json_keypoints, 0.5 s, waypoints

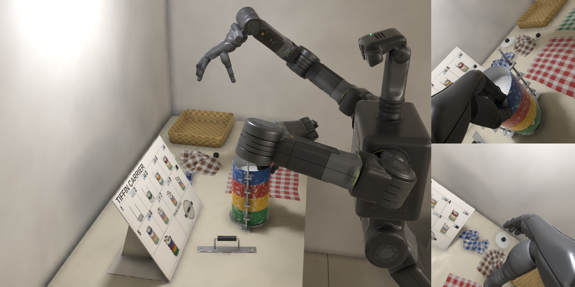R 538 -254 455, 0 0 -100, 100 0 0, 96, tips 15 -12 123, 21 106 124, 4 106 125, -13 107 122, -28 104 102. L 332 -110 203, 8 -11 -99, -88 45 -12, 0, tips 17 -34 124, 21 -52 126, 4 -48 124, -13 -47 121, -27 -51 109. Base. Camera 243 1237 954, 18 -88 -44, -98 -20 0
{"right": {"points": [538.1, -254.2, 575.3, 480.0, -254.0, 455.3, 596.0, -254.1, 455.3], "thumb": [14.9, -12.0, 123.1], "index": [21.1, 105.6, 124.2], "middle": [3.9, 106.3, 125.3], "ring": [-12.6, 106.7, 121.6], "little": [-28.2, 104.4, 102.2]}, "left": {"points": [322.4, -96.1, 322.3, 322.6, -105.1, 202.2, 340.6, -114.4, 204.6], "thumb": [16.7, -34.4, 124.5], "index": [21.2, -52.0, 126.1], "middle": [3.8, -47.8, 124.0], "ring": [-12.7, -47.1, 121.4], "little": [-27.0, -50.8, 109.3]}, "base": [0.0, 0.0, 0.000]}

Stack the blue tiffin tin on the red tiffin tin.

{"right": {"points": [537.9, -254.1, 575.3, 480.0, -254.0, 455.3, 596.0, -254.1, 455.3]}, "left": {"points": [321.8, -96.0, 321.5, 303.7, -95.5, 198.9, 358.2, -123.7, 206.3], "thumb": [14.9, -14.6, 124.1], "index": [21.1, -77.8, 124.3], "middle": [3.7, -71.5, 124.8], "ring": [-12.8, -74.9, 121.9], "little": [-28.6, -74.7, 109.9]}, "base": [0.0, -0.2, 0.000]}
